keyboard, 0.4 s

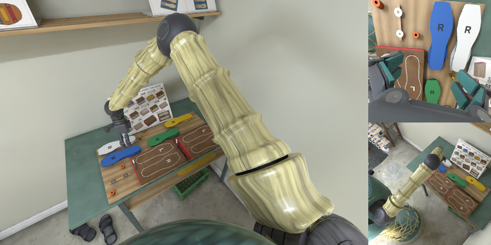R -338 675 590, 1 100 -1, -33 1 94, 112. Base. Camera 844, 0 67 74, 100 0 0

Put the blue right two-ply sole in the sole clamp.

> a36 f33 w9 q9
